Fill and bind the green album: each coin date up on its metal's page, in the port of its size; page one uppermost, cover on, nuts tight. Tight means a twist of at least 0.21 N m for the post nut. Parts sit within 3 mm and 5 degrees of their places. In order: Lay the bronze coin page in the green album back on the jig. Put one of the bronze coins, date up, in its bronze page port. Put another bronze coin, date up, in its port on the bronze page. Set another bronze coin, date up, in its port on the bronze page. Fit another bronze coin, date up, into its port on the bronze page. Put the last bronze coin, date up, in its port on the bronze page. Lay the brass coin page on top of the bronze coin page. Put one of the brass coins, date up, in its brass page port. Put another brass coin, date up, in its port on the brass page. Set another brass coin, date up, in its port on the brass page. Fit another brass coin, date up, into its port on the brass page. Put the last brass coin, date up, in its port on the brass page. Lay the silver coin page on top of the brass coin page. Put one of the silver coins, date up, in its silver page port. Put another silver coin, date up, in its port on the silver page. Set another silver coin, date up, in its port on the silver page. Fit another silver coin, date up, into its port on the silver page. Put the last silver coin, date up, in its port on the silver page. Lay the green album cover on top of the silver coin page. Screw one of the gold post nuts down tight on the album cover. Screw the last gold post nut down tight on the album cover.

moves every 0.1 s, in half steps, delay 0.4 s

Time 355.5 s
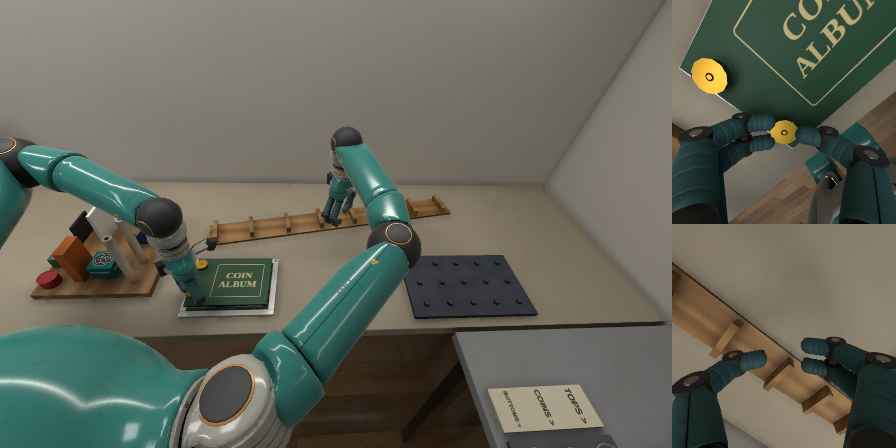C543 R511645411500600500446500416033t500474629i512524631m488525631e530596340 L426654352500600499559499419019t500520629i512484630m488484630e356586375

L500502500499602498500e500512500
L500502500499604498500
L500502500499604498500m500505497
L499502498500604500500t500496499i500503499m500504498e501508502
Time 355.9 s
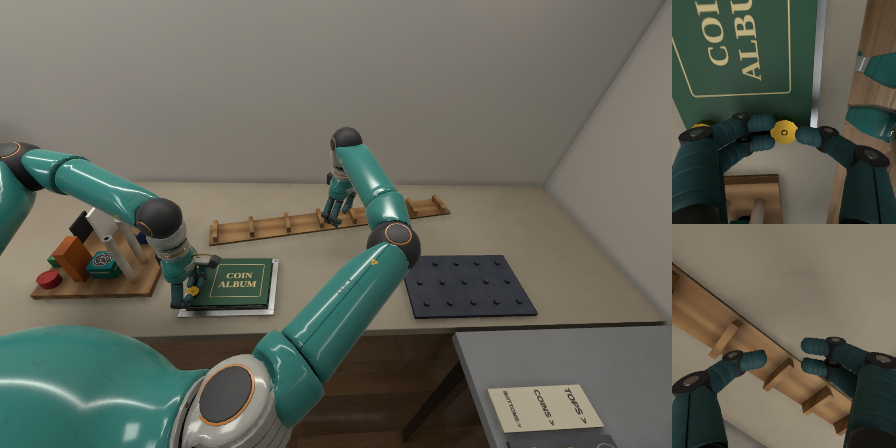C543 R511645411500600500446500416033t500474629i512524631m488525631e530597340 L426654352500600500487500401019t500520629i512484630m488484630e356589375

L499502498500604500500t500496498m500505498
L500502500500604500500t500495498i500504498
L500502500499596498500t500496498m500505498
L500502500500562500500t500499500i500501500m500502500
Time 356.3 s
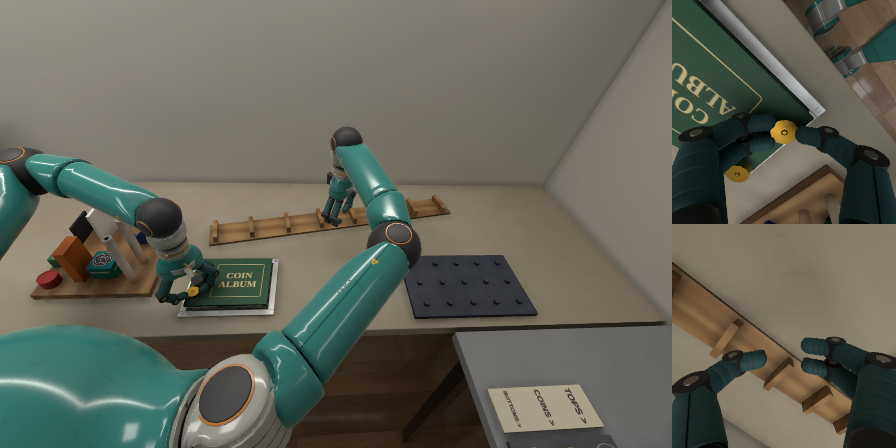C543 R511645411500600500446500416033t500474629i512524631m488525631e530596340 L426654352500600499422500437019t500520629i512484630m488484630e355592376

L500502500500526500500t500501500i500499500m500499500
Lt500502500i500498500m500498500
Lt500504500i500496500m500496500
L500500500500500500500t500505500i500495500m500495500
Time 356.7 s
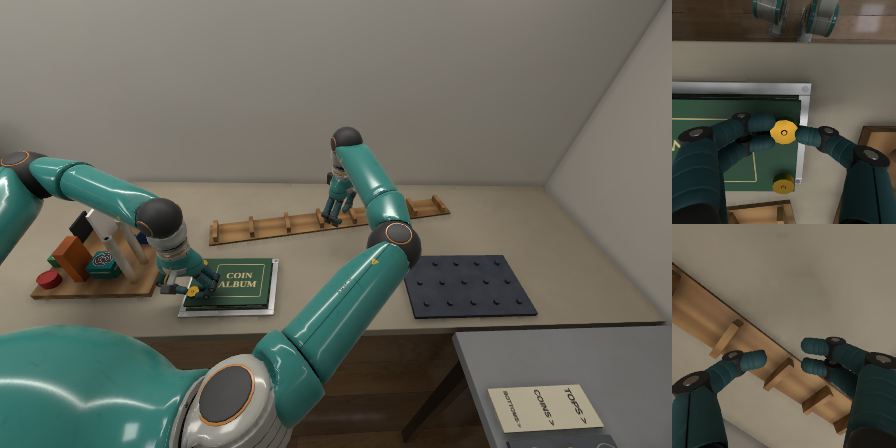C543 R511645411500600500446500416033t500474629i512524631m488525631e530596340 L426654352500600499400500506019t500520629i512484630m488484630e355594376

Lt500503500i500495500m500495500
hold
L500500500500492500500
L500500500500454500500e499488498
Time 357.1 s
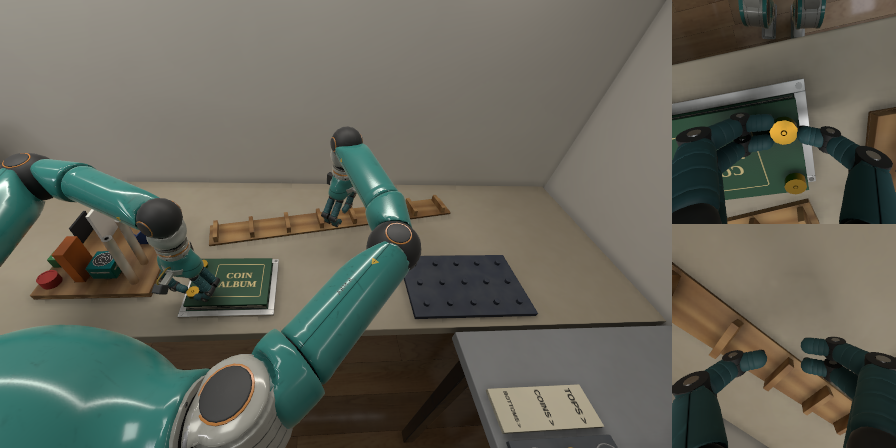C543 R511645411500600500446500416033t500474629i512524631m488525631e530596340 L426654352500600499402500518024t500522629i512482630m488482630e355595376

L500500500501414502500
L500500500501394502500
L500500500500388500500e500486497
L498500501500388500500
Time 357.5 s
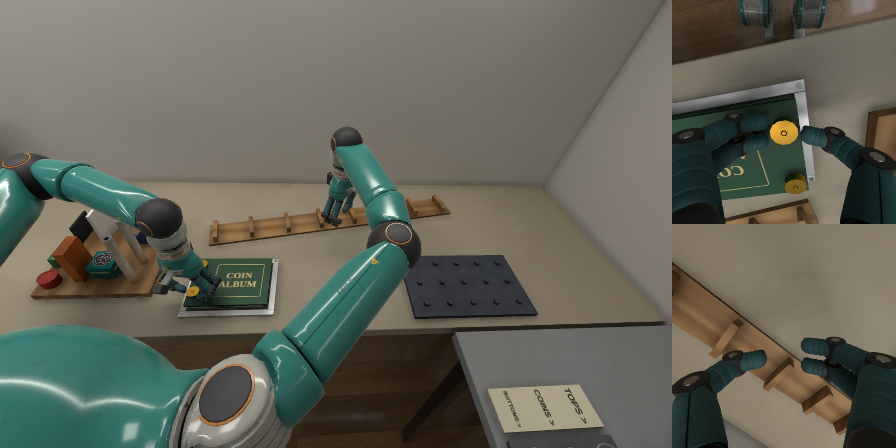C543 R511645411500600500446500416033t500474629i512524631m488525631e530596340 L426654352500600499401500516031t500525629i512477630m488477631e355595376

L500500500500388500500
L500500500498388501500e502488499
L500500500498388501500
L500500500501388502500
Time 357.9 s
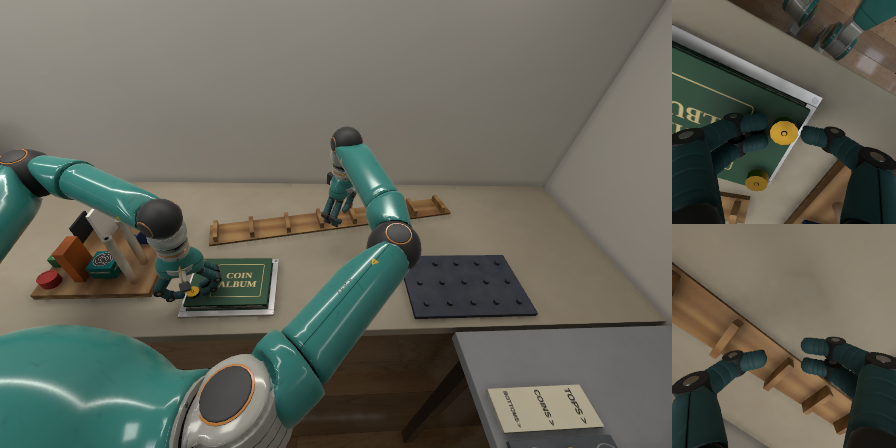C543 R511645411500600500446500416033t500474629i512524631m488525631e530596340 L426654352500600500415500448032t500525629i512477630m488477631e356592376

L500500500501388502500e500484497
L500498500500388500500
L500498500500388500500e500478494
L500500500500390500500
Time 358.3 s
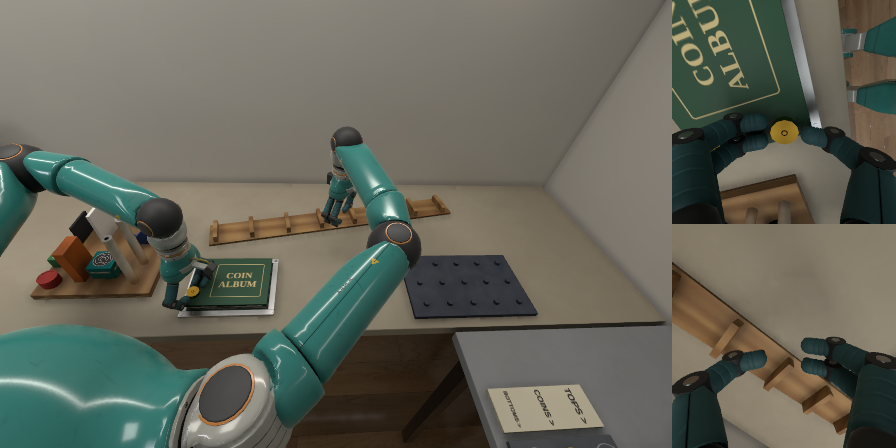C543 R511645411500600500446500416033t500474629i512524631m488525631e530596340 L426654352500600499480499402032t500525629i512477630m488477631e355589375

L500500500500390503500
L500500500500388503500
L500500500501388502500e502482496
L500500500500388500500
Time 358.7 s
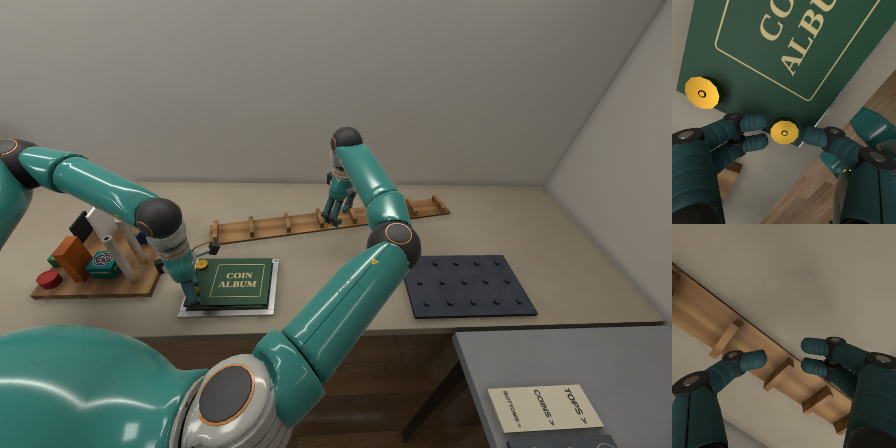C543 R511645411500600500446500416033t500474629i512524631m488525631e530596340 L426654352500600499558499419032t500525629i512477630m488477631e355586375

L500500500500388500500t500498500
L500500500500388500500t500496500i500502500m500502500e502478493
L500500500500388503500t500498500
L500500500500388503500t500498500i500501500
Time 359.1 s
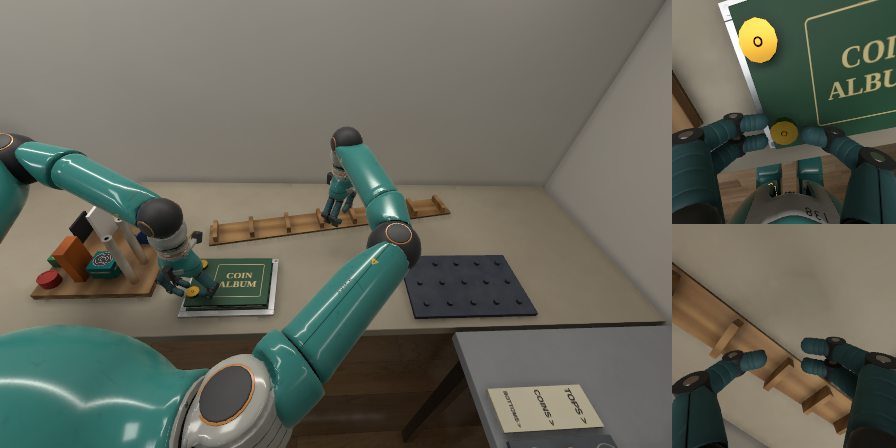C543 R511645411500600500446500416033t500474629i512524631m488525631e530596340 L426654352500600499599500487032t500525629i512477630m488477631e356583374

L500500500500396500500t500498500i500503500m500503500
L500500500500432500500t500497500i500505500m500505500
L499500498500472500500t500497500m500505500
Lt500502500i500505500m500505500
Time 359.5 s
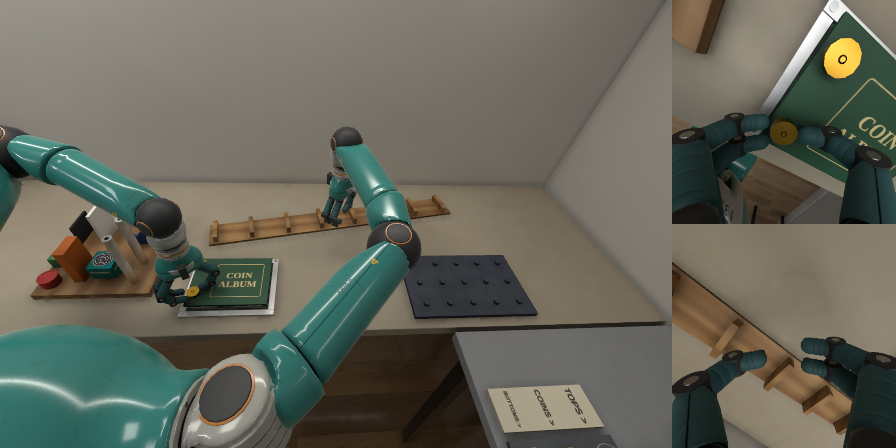C543 R511645411500600500446500416033t500474629i512524631m488525631e530596340 L426654352500600499577500564028t500522629i512478630m488478630e356579373

L500500500t500502500i500505500m500499500
Li500505500m500499500
Lt500497499i500501499m500503499
L501502502500502500500t500492497i500505497m500507497
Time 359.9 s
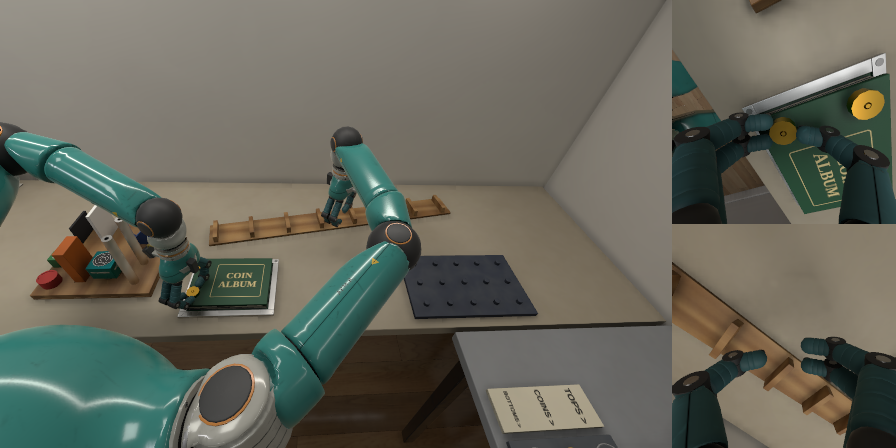C543 R511645411500600500446500416033t500474629i512524631m488525631e530596340 L426654352500600499536500593022t500521629i512482630m488482631e357577372

Lt500490496i500507496m500509496
L500500500500502500500t500490496i500508496m500509496
L500500500500508500500t500489494i500510495m500510495
L500500500500540500500t500490495e500500500
L500500500500574500500i500509496m500509496
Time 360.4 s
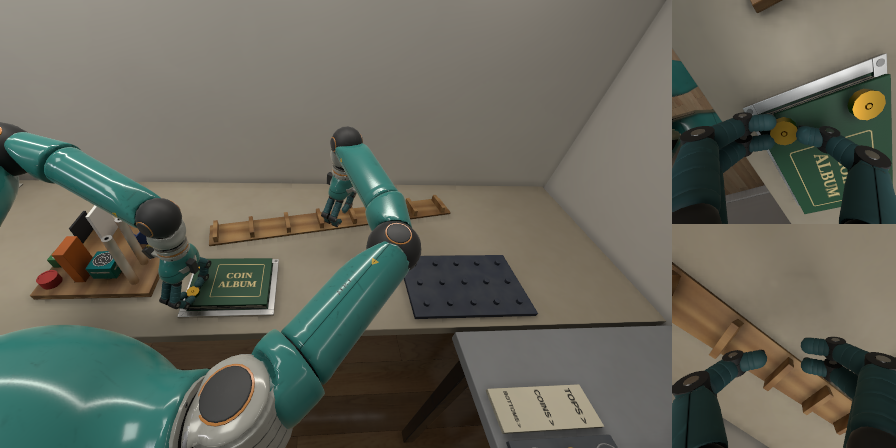C543 R511645411500600500446500416033t500474629i512524631m488525631e530596340 L426654352500600499536500593020t500520629i512484630m488483630e356577372

L500500500500592500500
L500500500500594500500
L500500500499594498500e498514504
L500500500499594498500
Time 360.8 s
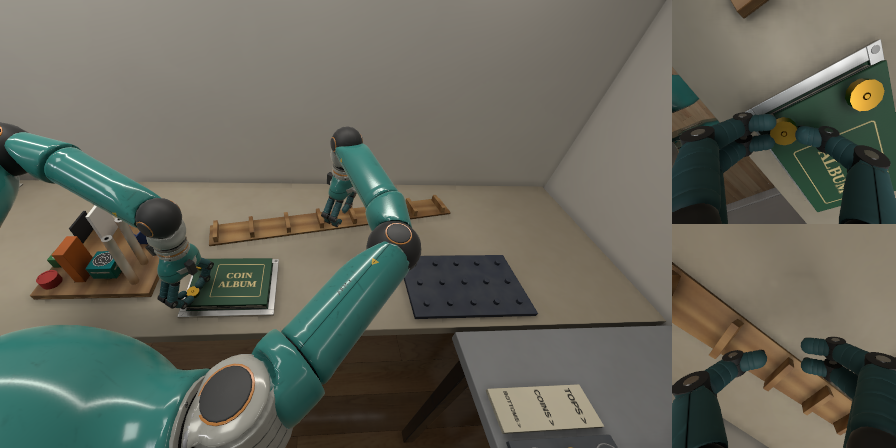C543 R511645411500600500446500416033t500474629i512524631m488525631e530596340 L426654352500600499554500584019t500520629i512484630m488483631e356577372

L500500500500596497500
L500500500502596499500e500510503
L500500500502596499500
L500500500500588500500
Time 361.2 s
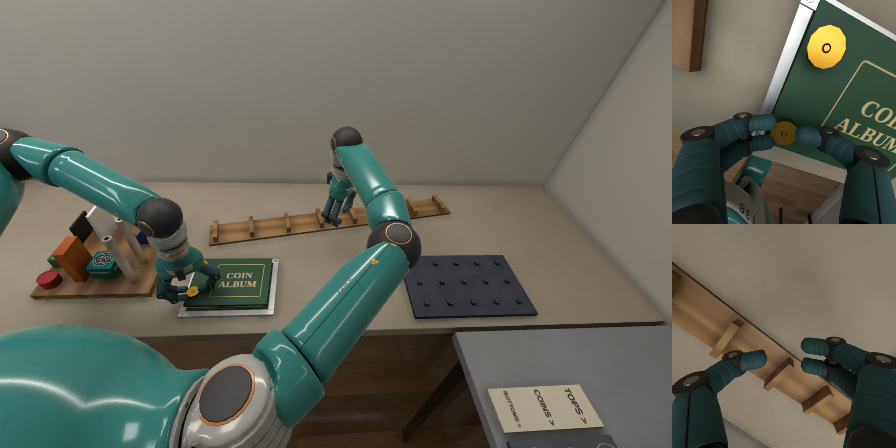C543 R512645411500600500446500416033t500474629i512524631m488525631e530596340 L426654352500600499595500531019t500520629i512485631m488483631e356581373

L499500498499556498500
hold
L499500498500504500500t500489494i500509495m500510495
Lt500488493i500511494m500511494
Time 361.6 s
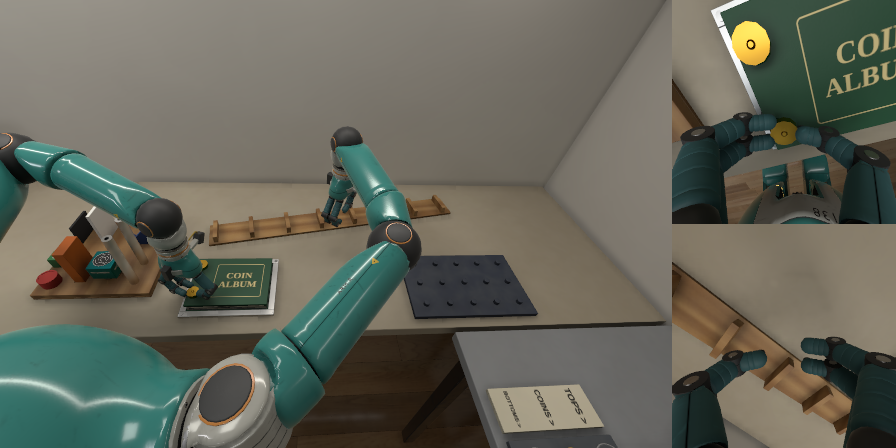C543 R512645411500600500446500416033t500474629i512524631m488525631e530596340 L426654352500600500593500462019t500520629i512485631m488484631e356583374

L499500498500504500500t500486492i500512493m500512493
L499500498500522500500
L499500498500542500500
L499500498500554500500e498504501
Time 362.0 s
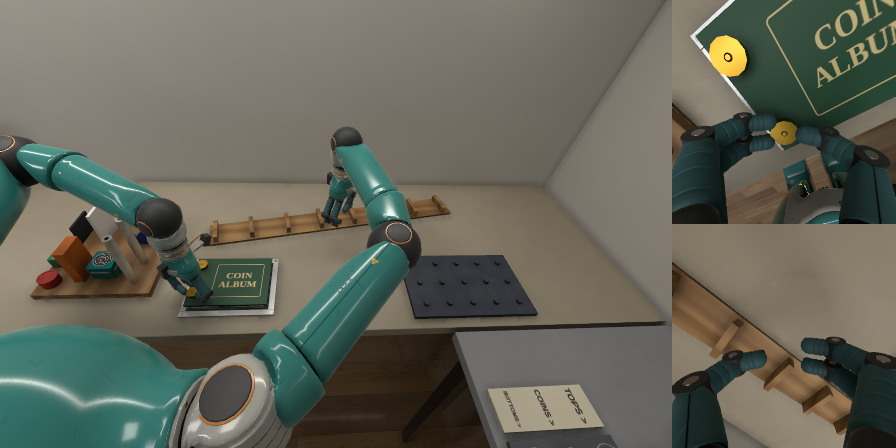C543 R512645411500600500446500416033t500474629i512524631m488525631e530596340 L426654352500600500585500447019t500520629i512485631m488484631e356585374

L499502498499556498500
L499502498499556498500
L499500498500556500500
L499500498500556500500
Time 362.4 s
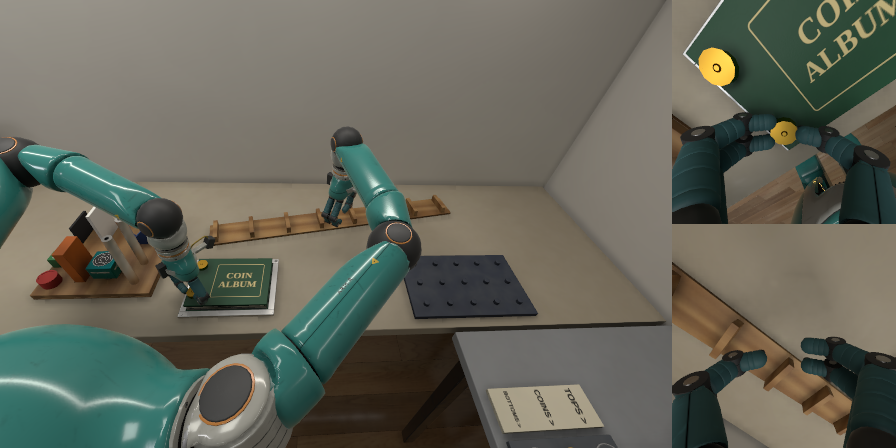C543 R512645411500600500446500416033t500474629i512524631m488525631e530596340 L426654352500600500572500431019t500520629i512485631m488484631e356585375

L499500498500554500500e498504501
L497502500500534500500
L497502500500514500500
hold
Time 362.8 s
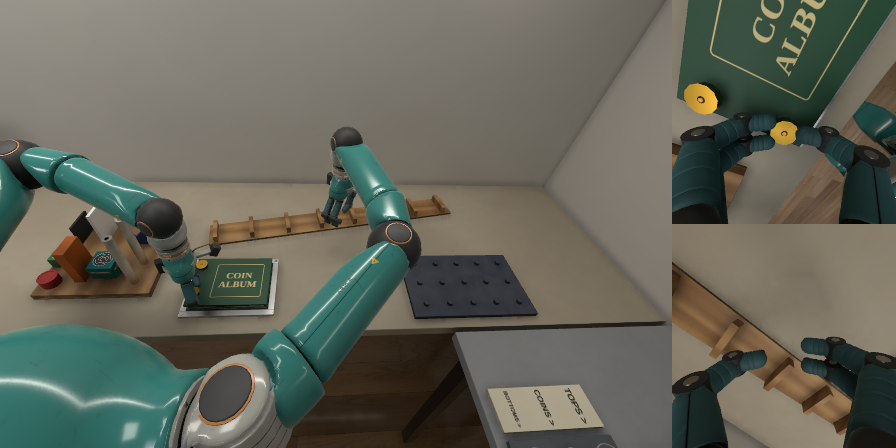C543 R512645411500600500446500416033t500474629i512524631m488525631e530596340 L427654352500600500539500408019t500520629i512484631m488484631e356587375

hold
L498502501500524500500
L498502501500544500500
L500502500499534498500
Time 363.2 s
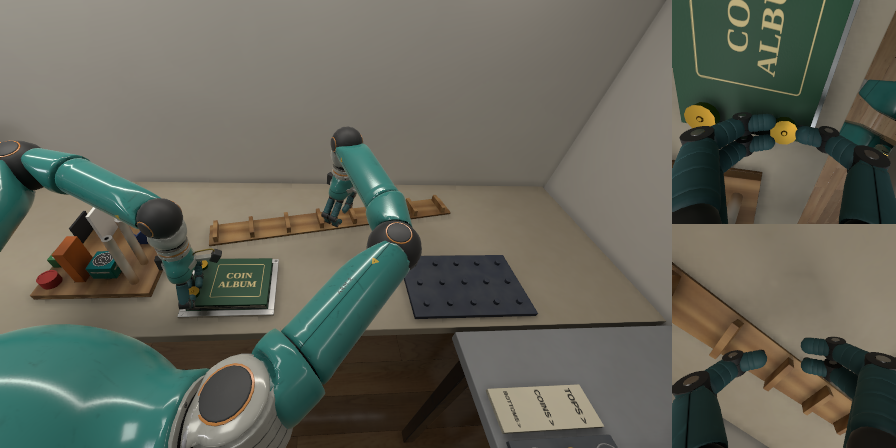C543 R512645411500600500446500416033t500474629i512524631m488525631e530596340 L426654352500600500520500402019t500520629i512484631m488484630e356588375

hold
R500500500
Li500514493m500509495
L503500500500504500500
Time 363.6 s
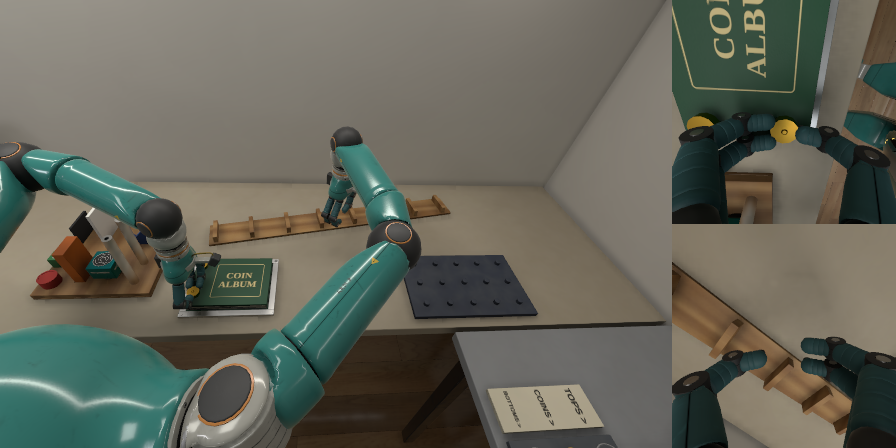C543 R511645411500600500446500416033t500474629i512524631m488525631e530596340 L426654352500600500501500400019t500520629i512483631m488485630e356588375

L503500500500522500500
L503502500500538500500
L503502500500528500500
L503500497500512500500
Le503496500
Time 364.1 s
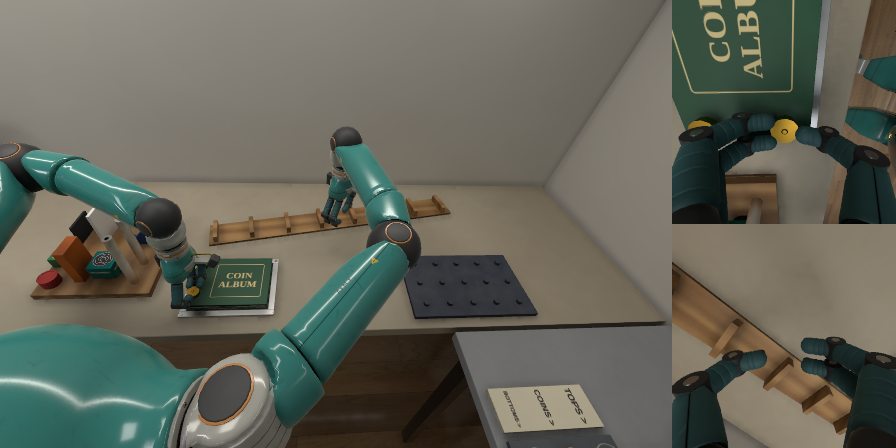C543 R511645411500600500446500416033t500474629i512524631m488525631e530596340 L426654352500600499498499400019t500520629i512483631m488486630e355589375

hold
hold
L503502500499512498500
L503502500499522498500
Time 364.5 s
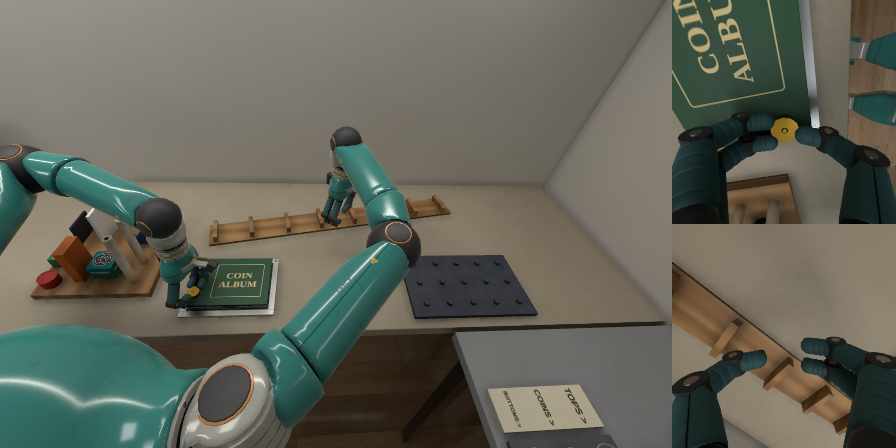C543 R511645411500600500446500416033t500474629i512524631m488525631e530596340 L426654352500600500481500402018t500519629i512483631m488487630e355590376

L503500500500518500500
hold
Li500516492m500507496
hold
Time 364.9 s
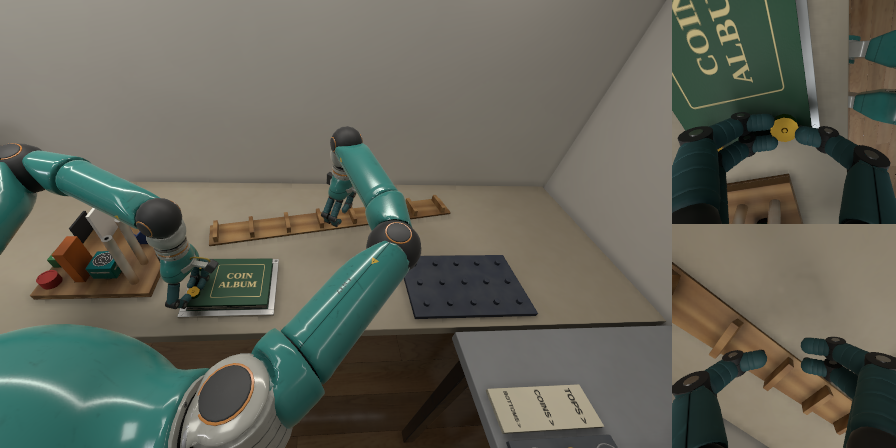C543 R511645411500600500446500416033t500474629i512524631m488525631e530596340 L426654352500600499478499403018t500519629i512483631m488487630e355589375

Lt500490495i500512494m500505497
Lt500496498i500504498m500502499
Lt500501500i500499500m500499500
Lt500502500i500498500m500498500
L502502499t500504500i500496500m500496500
Lt500504501i500495500m500496500
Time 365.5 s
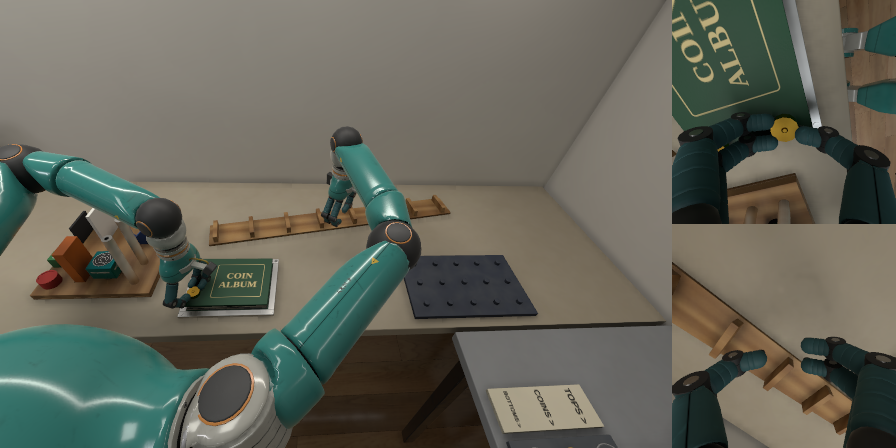C543 R511645411500600500446500416033t500474629i512524631m488525631e530596340 L426654352500600500470499404018t500519629i512482631m488487630e355590376

Lt500506500i500495499m500490500
Lt500503500m500492500
Lt500501500
Li500499500
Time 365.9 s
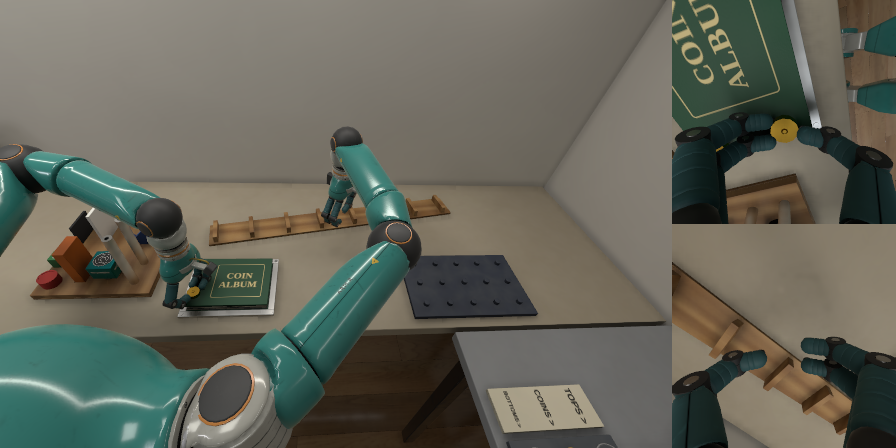C543 R511645411500600500446500416033t500474629i512524631m488525631e530596340 L426654352500600499470500405023t500522629i512480631m488485630e355590376

hold
hold
hold
L500490500
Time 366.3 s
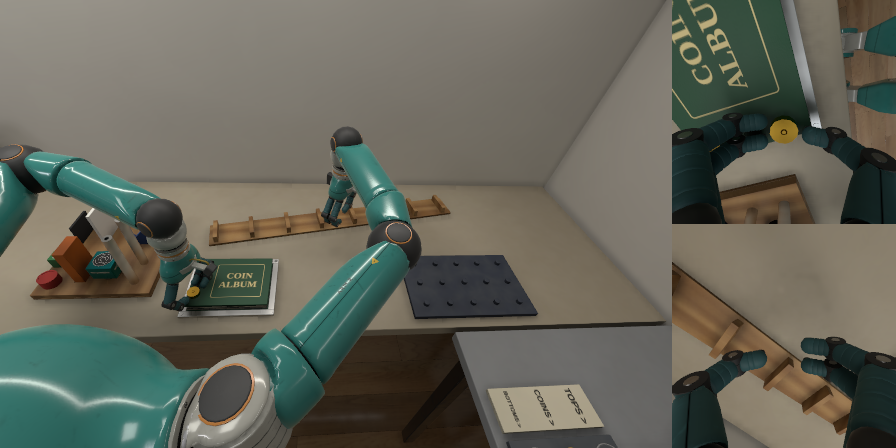C543 R511645411500600500446500416033t500474629i512524631m488525631e530596340 L426654352500600499470499405034t500526629i512476630m488476630e356590376

L501480502500498500500
L500470506500494500500
L498464513500488500500
L498466525500478500500e486476493
L497474540500470500500e483478493
L497486548500466500500
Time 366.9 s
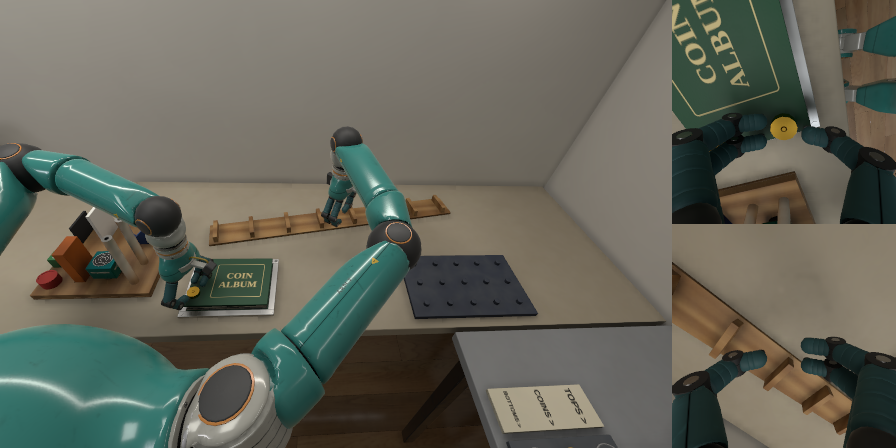C543 R511645411500600500446500416033t500474629i512524631m488525631e530596340 L426652352500600499470499405034t500526629i512476630m488475630e355589375

L496494551500466500500
L495504549500468500500
L495504546501472502500
L496508538501476502500
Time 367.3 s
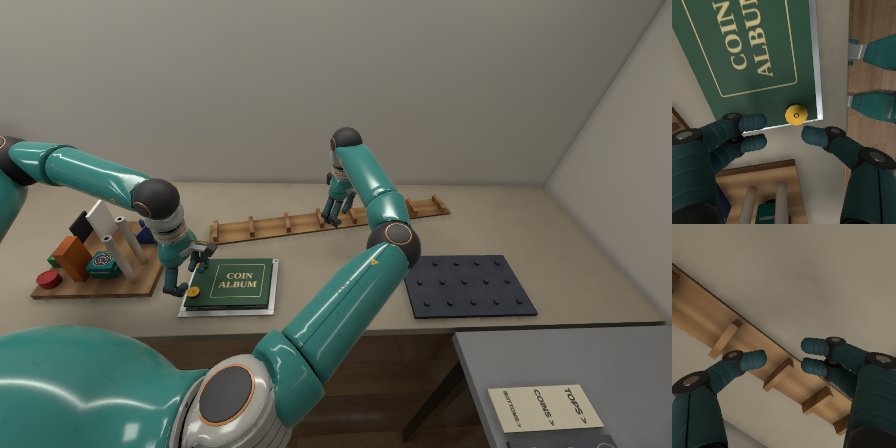C543 R511645411500600500446500416033t500474629i512524631m488525631e530596340 L426646357500600499485499401034t500526629i512476630m488475630e353585374

L498510531500482500500
L499512520500488500500
L499512508500494500500
L501508502
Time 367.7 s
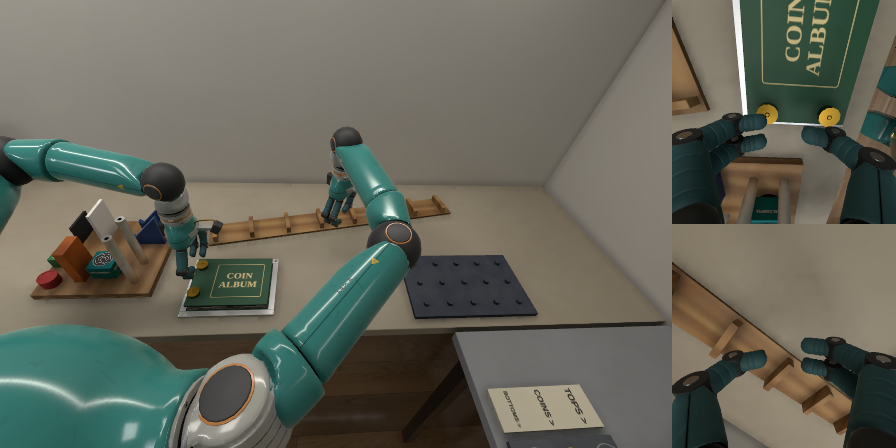C543 R511645411500600500446500416033t500474629i512524631m488525631e530596340 L425645367500600499509499400034t500526629i512476630m488475630e350585374

hold
hold
hold
hold
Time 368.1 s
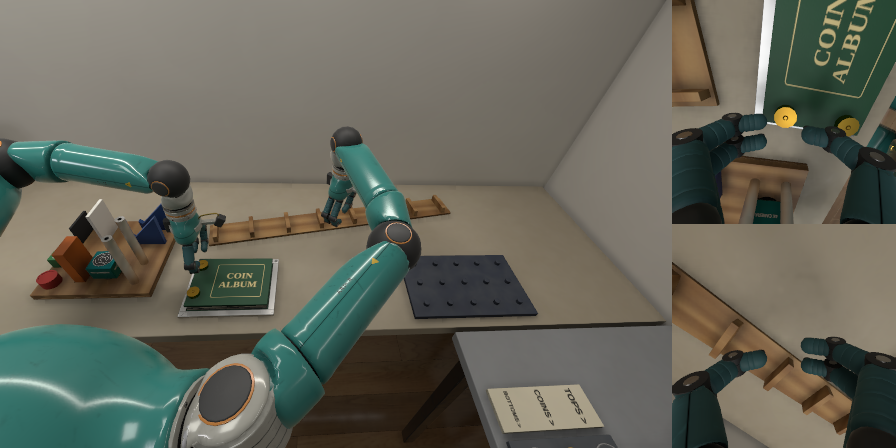C543 R511645411500600500446500416033t500474629i512524631m488525631e530596340 L425647372500600499518499402034t500526629i512476630m488475630e350586374

L502508499
L503516497503500500500
L503524497
L502524499
L502522499
L500518500
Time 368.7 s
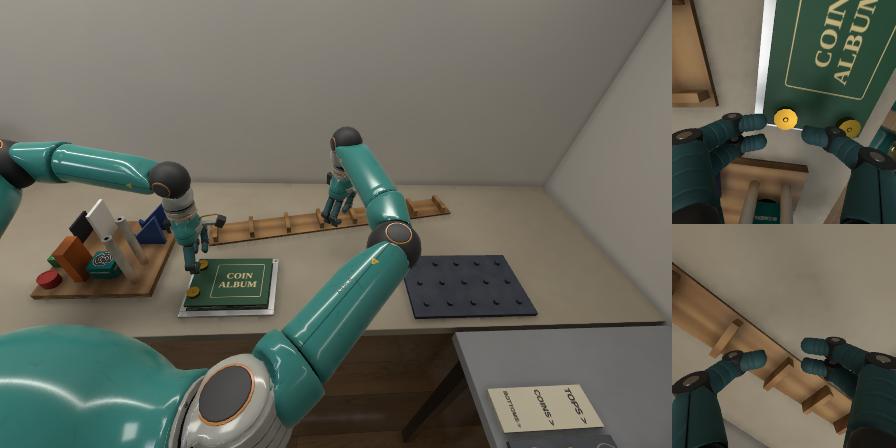C543 R511645411500600500446500416033t500474629i512524631m488525631e530596340 L425648372500600499518499402034t500526629i512476630m488475630e350587374

L500512500
hold
hold
hold
